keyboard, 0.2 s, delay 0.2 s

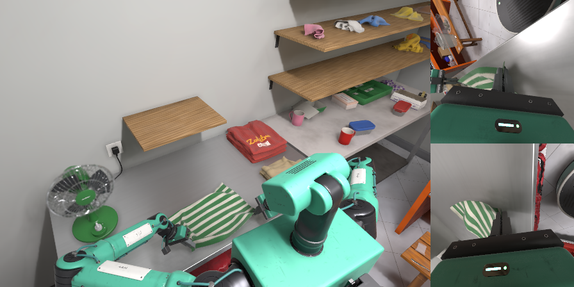R 209 1082 850, -37 87 32, 43 47 -77, 2. L -96 1084 670, 65 76 1, -76 64 14, 2. Base. Camera 1974, 0 61 79, 100 -1 0

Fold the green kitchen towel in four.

R> s2 x2 L> d1 f1 s1 x2
